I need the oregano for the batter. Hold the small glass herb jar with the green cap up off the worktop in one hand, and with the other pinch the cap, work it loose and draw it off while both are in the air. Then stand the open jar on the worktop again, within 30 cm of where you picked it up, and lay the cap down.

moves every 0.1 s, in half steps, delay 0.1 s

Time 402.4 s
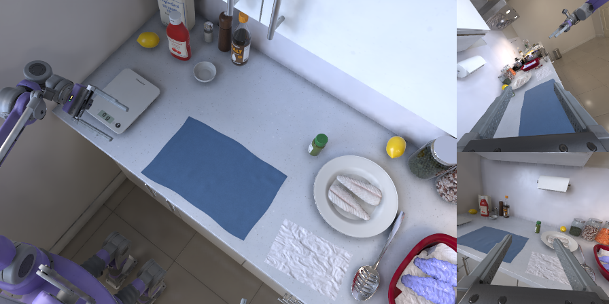C569 R532713241530514594595495470080e425690234 L440712351587513452451542424080e361690281

hold
R505506514 L500500500515502493500
R517514535496500502500 L500502500540506483500
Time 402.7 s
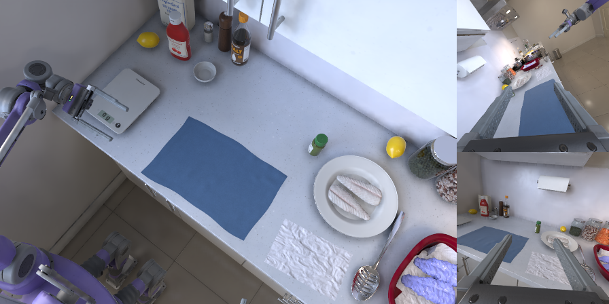C569 R533713241530514594595495470080e425690234 L440712351587513452451544425080e361690281

R527522557493502502500 L502502501566508472500
R535528573493502502500 L502502501582512463500
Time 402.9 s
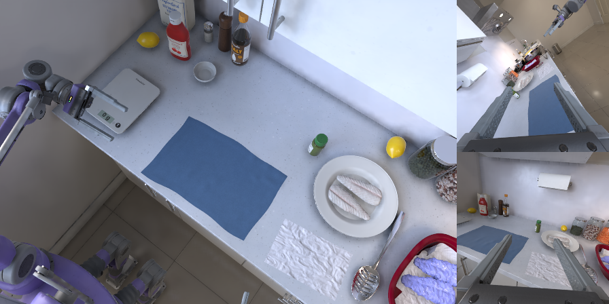C569 R535715246530516594595496470080e425690233 L440712351587515452454562436080e361690280

R538534583492502504500 L500502500589516461500
R540534587492502504500 L500502500591518461500
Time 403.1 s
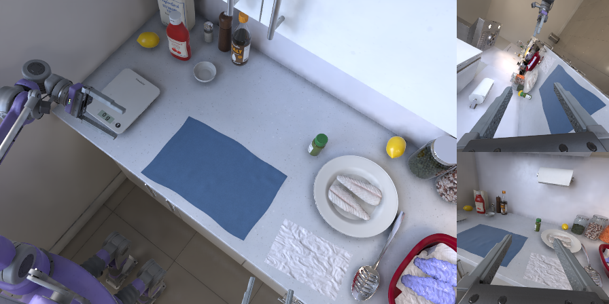C569 R539718255530518594595496470080e424690233 L440712351587518453462584462080e360690280

R542534588492502504500 L499502502593518459500
R543534586492504504500 L499502502593520459500
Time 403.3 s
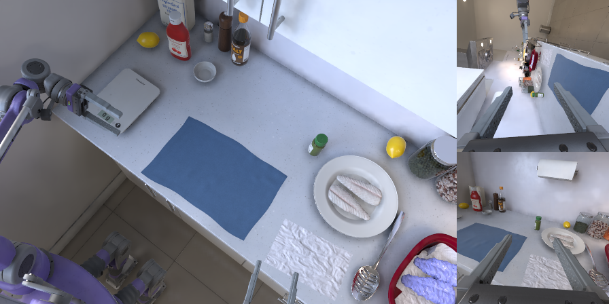C569 R543722265530522593595496470080e425690232 L440712351586521454475597496080e360690279

R541536585491504506500 L500502500591522461500
R540536587491502506500 L500502500591524461500
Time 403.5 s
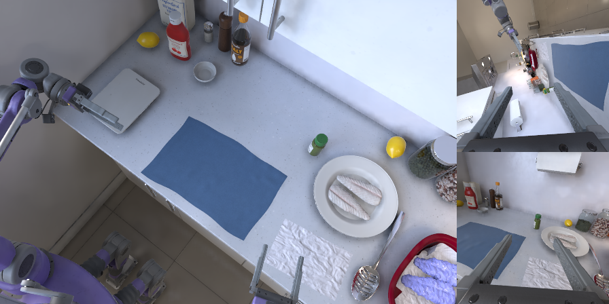C569 R548726274531525592595497469080e427690230 L440712351586523455491594531080e360690278

R543536586492502504500 L500500500591524461500
R543536586492504504500 L500502503592524463500
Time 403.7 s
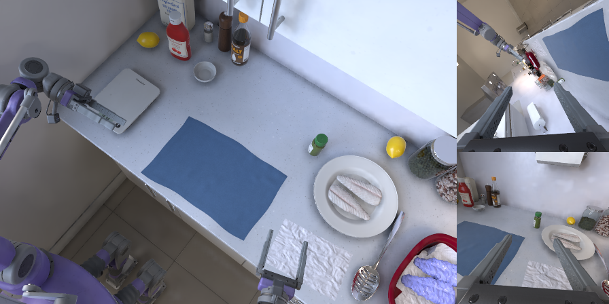C569 R552730284531529591595498469080e431690230 L440713351586526456508578562080e360689278

R540536587490504503500 L499502502592526463500
R540536587490502503500 L500502500590528462500
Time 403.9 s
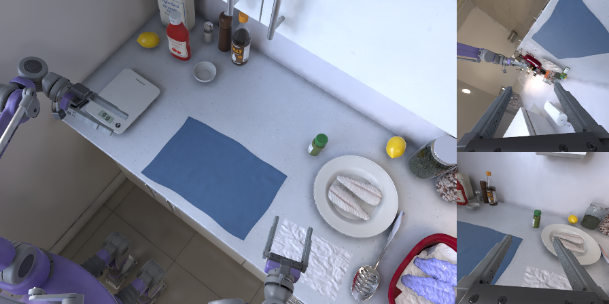C569 R557734293531532589595498467080e435690230 L440713351586529458524550583080e360689277

R541536585492502504500 L500502500582526466500
R541538585492502504500 L500502500571522475500
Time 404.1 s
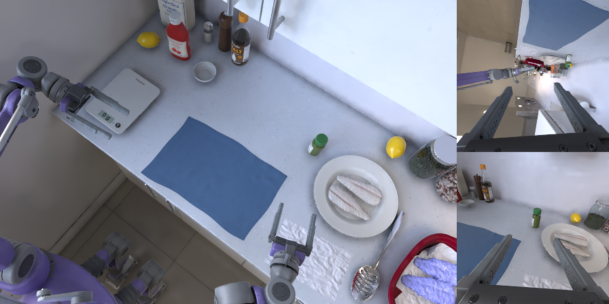C569 R561738303531535588594499467080e441692231 L440713351586531458538517591080e360689277

R539538586492502504500 L500500500546516484500
R539536586492502504500 L500500500519508494500
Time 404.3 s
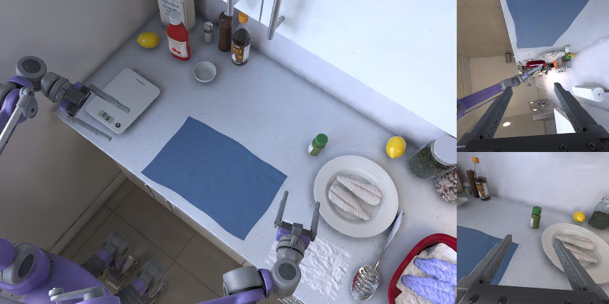C569 R566742312531539587594499466080e447694233 L440713351585534460545491589080e359689276

R539536586492502504500
R539538586492504504500
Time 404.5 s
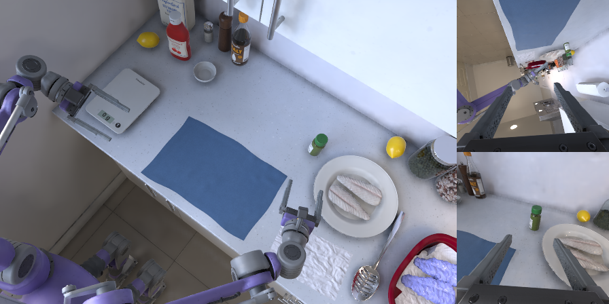C569 R570746322531542585594500466080e453696236 L440713351585534459547487587080e359689276

R537538582492504504500
R533536577493502502500
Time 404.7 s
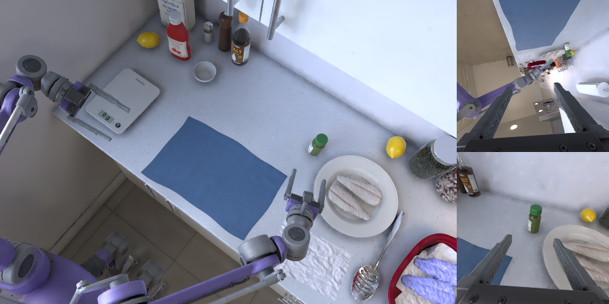C569 R574750332531545584594500465080e459700240 L440713351585534459547487587080e359689276

R528532566
R522526551
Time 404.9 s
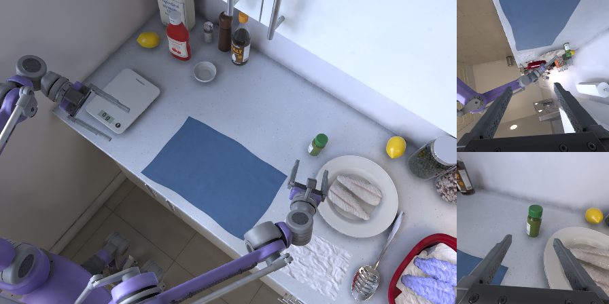C569 R578754340531547582593500464080e465704244 L440713351585534459547487587080e359689276

R513516532
hold
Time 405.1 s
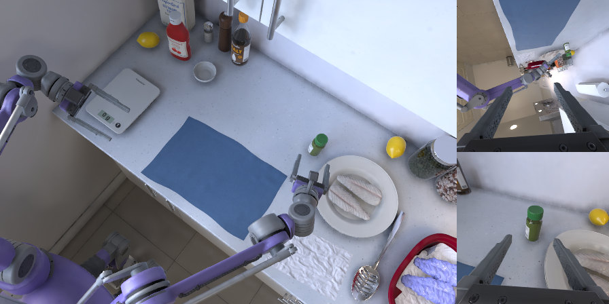C569 R580757345531547582593500464080e468708247 L440713351585534459547487587080e359689276

hold
R500500497
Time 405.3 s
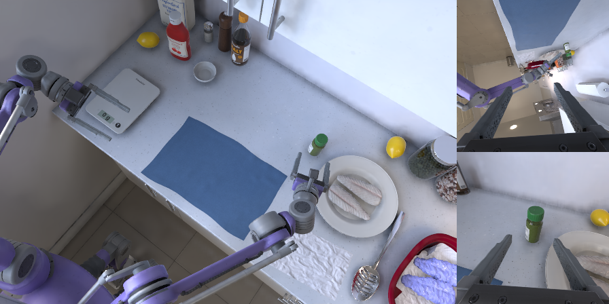C569 R580757346531547582593500464080e469709248 L440713351585534459547487587080e359689276

hold
hold
R501500498
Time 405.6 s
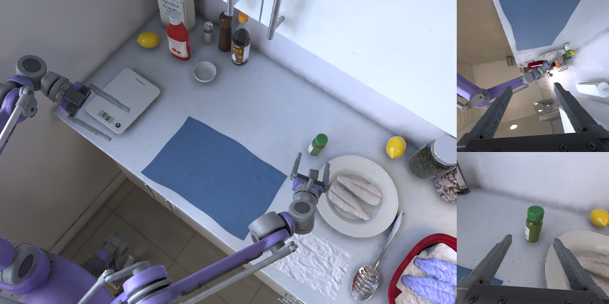C569 R580757346532547582593500464080e469709248 L440713351585534459547487587080e359689276

hold
hold
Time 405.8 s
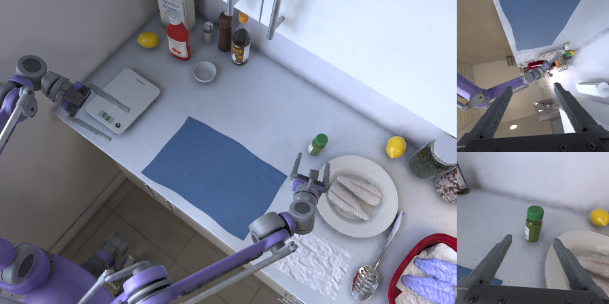C569 R581757345532547582593500464080e469709247 L440713351585534459547487587080e359689276

R502502504
R509510519
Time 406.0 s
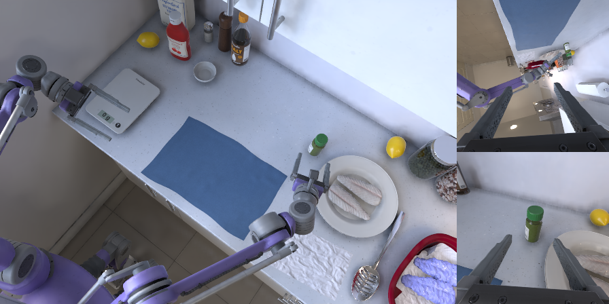C569 R581757345532547582593500464080e469709247 L440713351585534459547487587080e359689276

R516522539
R524532555
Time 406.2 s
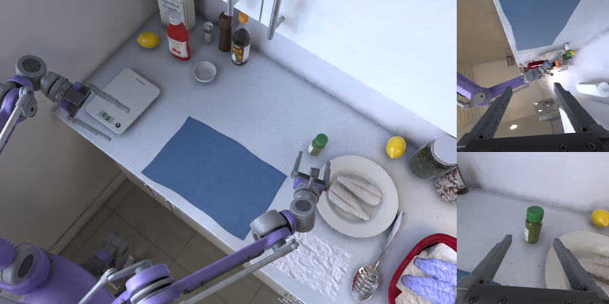C569 R582759348532547582593500464080e471710248 L440713351585534459547487587080e359689276

R525536563
R523532559
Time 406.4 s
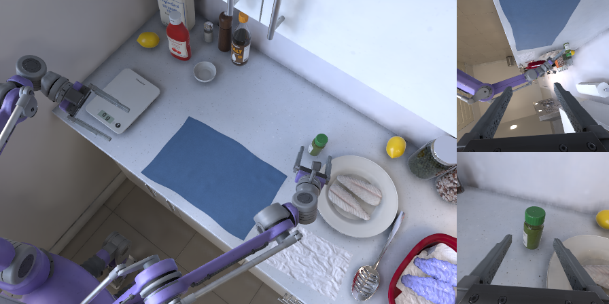C569 R585763355531547582593500464080e474715252 L440713351585534459547487587080e359689276

R519528551
R516522539
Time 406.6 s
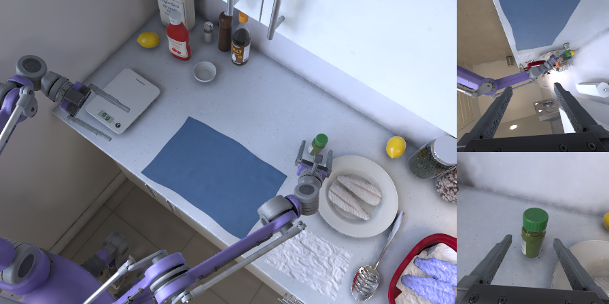C569 R587766361531547582593500464080e478721255 L440713351585534459547487587080e359689276

R510516527
R505508514
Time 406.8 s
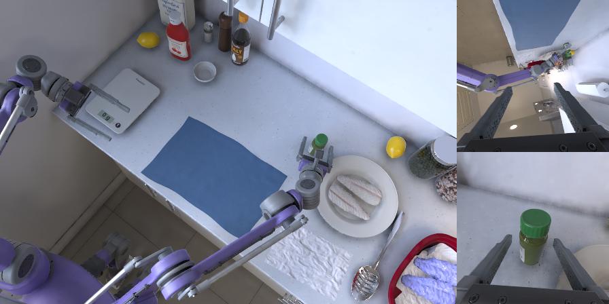C569 R589768365532547582593500464080e481726258 L440713351585534459547487587080e359689276

hold
R500500500
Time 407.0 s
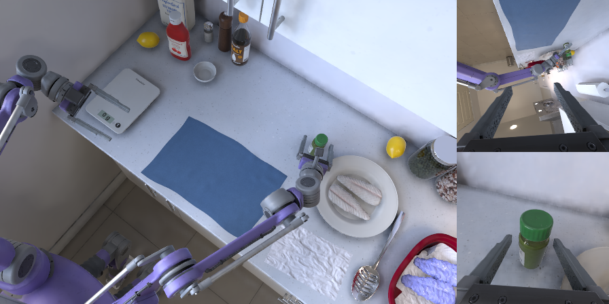C569 R589769366532547582593500464080e482729259 L440713351585534459547487587080e359689276

hold
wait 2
R500500500500500500460 L510500497509504502480
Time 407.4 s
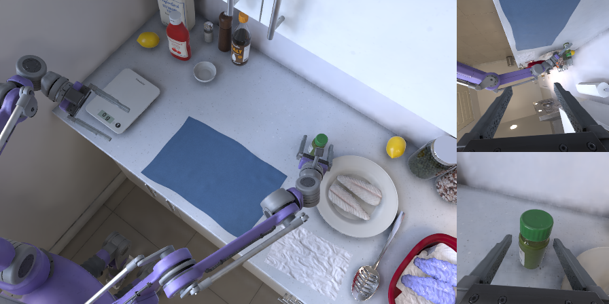C569 R589769366532547582593500464080e482729259 L440713351585534459547487587080e359689276

R500500500500500500460 L519500494518510506500
R500500500500500500460 L529500491524514511500
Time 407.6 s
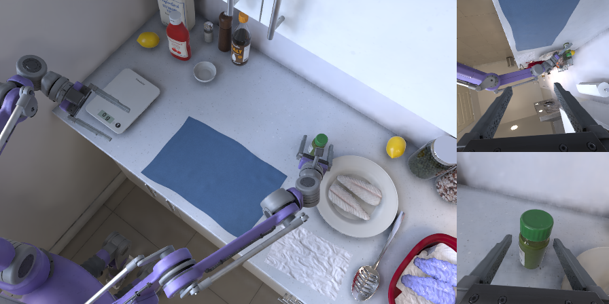C569 R589769366532547582593500464080e482729259 L441713351584536459548485586080e359689276

R500500500500500500460 L532500491527518510500
R500500500500500500460 L534500491530518510500
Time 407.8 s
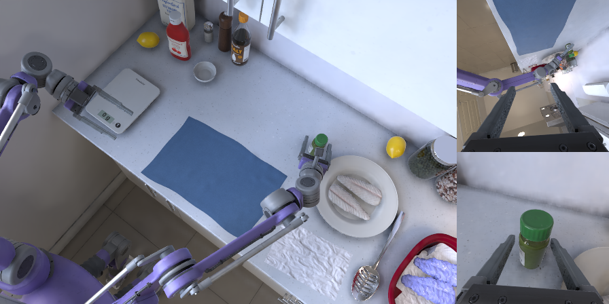C569 R589769366532547582593500464061e482729259 L444713350580542459553479582060e360689278

R500498500500500500460 L534498491532518511500
R494482498500500500490 L534498491530518513500
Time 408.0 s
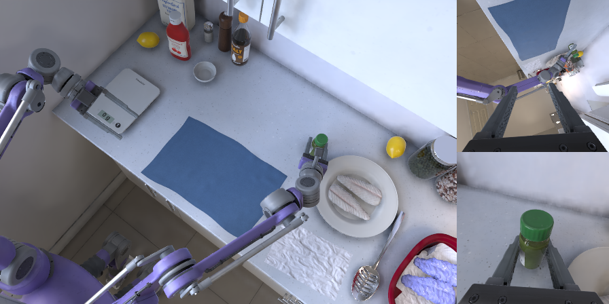C569 R589769366532547582593500464042e482728259 L447713349576550458560473575060e360690280

R484466498500500500490 L533500492529518511500
R455452497500500500490 L532502494530518510500
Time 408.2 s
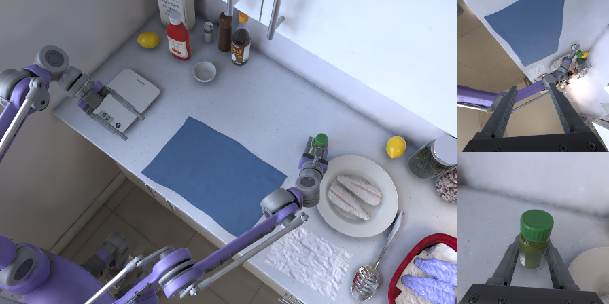C569 R589768366532547582593500464042e481728259 L451713348570559459566467567060e361690283

R426448493501498498500 L532502494530516510500
R406454490501490496500 L532500494529516511500
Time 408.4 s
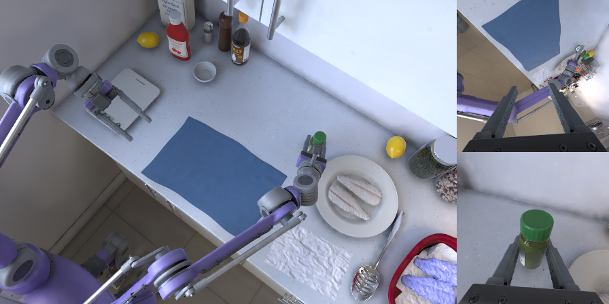C569 R584763366532547582593500464042e478722257 L455713347565566462572463558060e363691285

R396464490502484491500 L533500492529518511500
R394474492503480490500 L535502493530518510500
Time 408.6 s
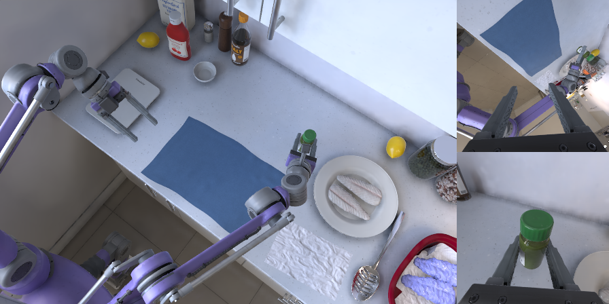C569 R574757364530546584594498467042e470713254 L458713346559573465577460549060e365692287

R393480490503480490500 L534502495530518510500
R390482491503480490500 L534502495530518513500
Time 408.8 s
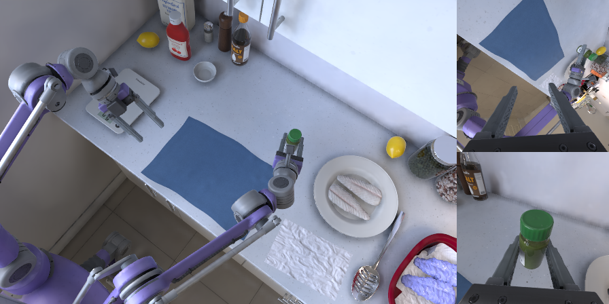C569 R562755363526544586596495474041e463706251 L462714346554579470582458539060e367693290

R390486491503480490500 L535504496530518513500
R391490489503480490500 L534506498530518510500
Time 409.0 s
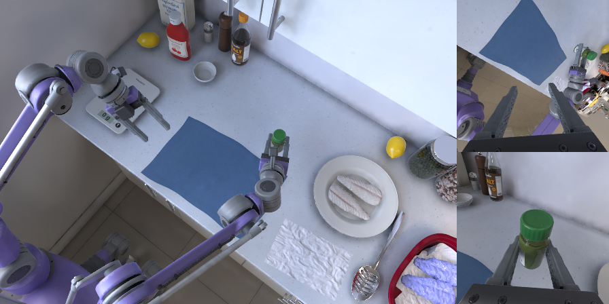C569 R550753362522542588598491480041e456701247 L466714345548584476587459528060e371694292

R390492491503480490500 L534508498530518510500
R390492491503480490500 L534508498530516510500
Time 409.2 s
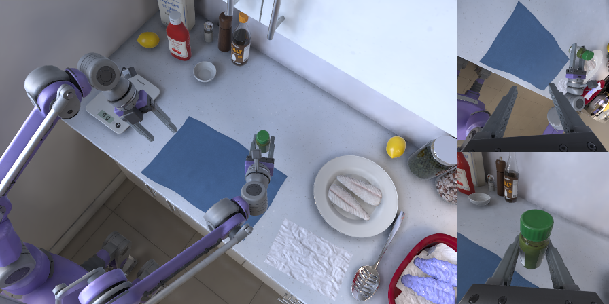C569 R538751361517540590598487488041e449697243 L470714345543589483590460517060e375696294

R390492491503480490500 L536510499530516510500
R390494488503480490500 L534514501529518511500
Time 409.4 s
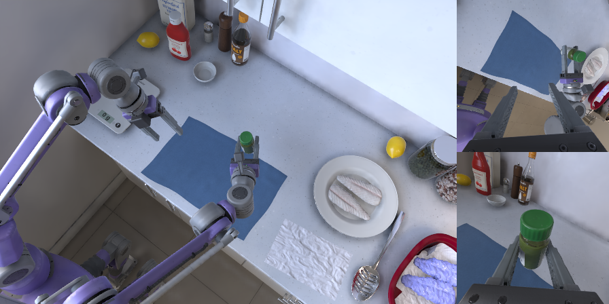C569 R526751360512539592598483495041e443694239 L474715345539592491592462506060e378697294

R391496489503480490500 L532516501529518511500
R397496491503482490500 L528520503529516511500
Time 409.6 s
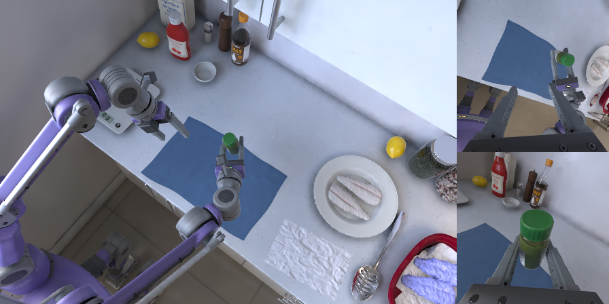C569 R514750359507537593598479502041e438692235 L477717345534594499594466496060e382698295

R407498491502484491500 L524522505526516509500
R427498491502486494500 L518524506520512507500
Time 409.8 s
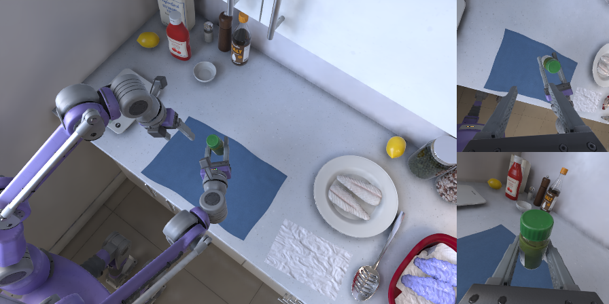C569 R502750358502536593596474508041e433690230 L481719345530595507595471486060e384699294

R448498494501490496500 L512524504514508505500
R471500499501494498500 L506516502508504503500
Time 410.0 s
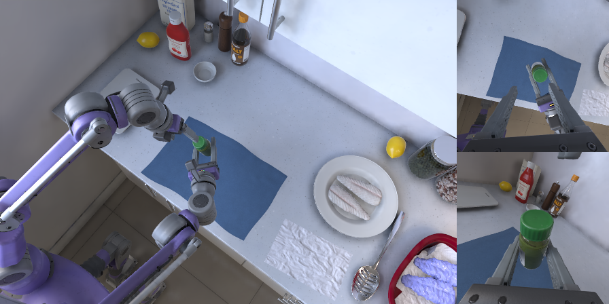C569 R494749357498535594595472513041e430689227 L483722346528595513595475479060e384699293

L502504501
hold
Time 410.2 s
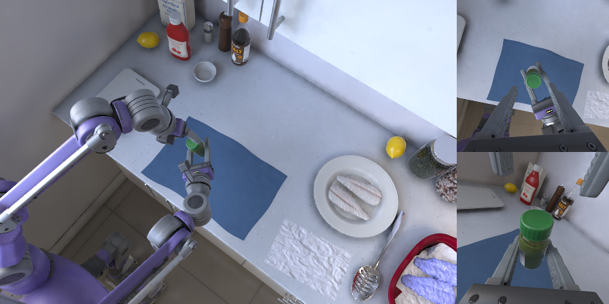C569 R490749356496535594594471515041e429689226 L484724346527595516595477477060e384698292

hold
hold
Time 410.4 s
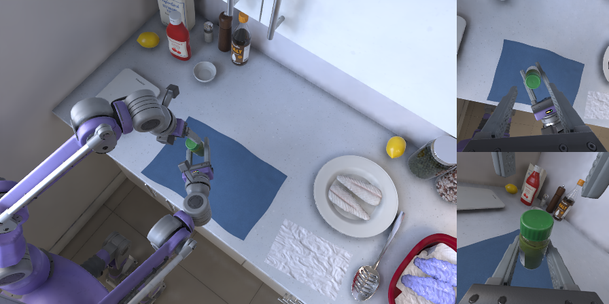C569 R490750357496535594595471515041e429689226 L484724346527595516595477477060e384698292

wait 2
R500498500
hold
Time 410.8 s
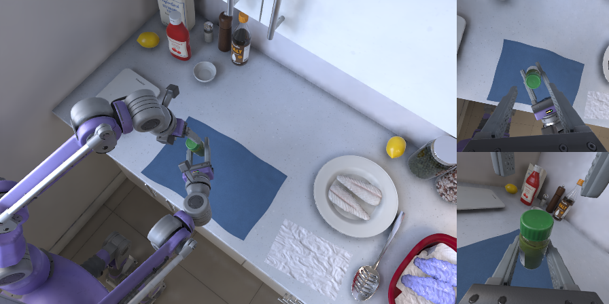C569 R490749357496535594595471515041e429689226 L484724346527595516595477477060e384698292

hold
hold
L506518502
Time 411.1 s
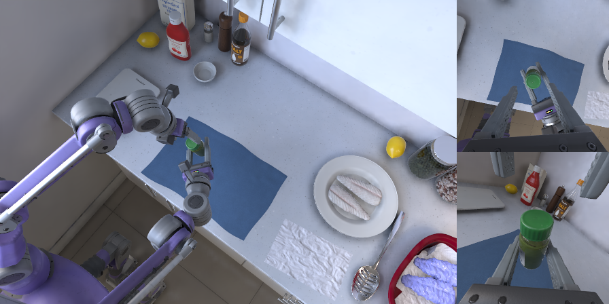C569 R490749357496535594595471515041e429689226 L484723346527595516595477477060e384698292

L511536506
L512542507
